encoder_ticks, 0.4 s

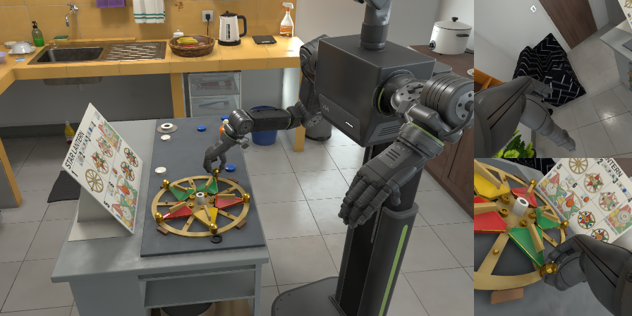R joints -21 26 6 123 17 -65 16, 385 -307 50, 0 -1 -100, 100 -9 0, 14, tips 12 25 104, 21 49 105, 5 53 105, -9 36 47, -18 35 43. L joints 56 119 -39 124 105 -61 16, 358 431 426, 0 0 -100, -100 0 0, 81, tips 13 10 103, 18 -89 104, 3 -90 105, -11 -90 102, -24 -88 86. Torso joints 853. Base. Camera 740 825 830, -31 -80 -52, -93 36 0
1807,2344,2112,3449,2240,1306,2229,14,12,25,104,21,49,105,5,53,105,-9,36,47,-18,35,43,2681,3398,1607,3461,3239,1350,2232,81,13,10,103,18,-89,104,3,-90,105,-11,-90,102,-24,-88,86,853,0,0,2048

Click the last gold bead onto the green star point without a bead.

1806,2341,2109,3439,2236,1317,2227,0,16,47,96,18,36,100,5,43,100,-9,35,47,-18,34,43,2681,3398,1607,3461,3240,1350,2232,81,13,10,103,18,-89,104,3,-90,105,-11,-90,102,-24,-88,86,853,0,0,2048
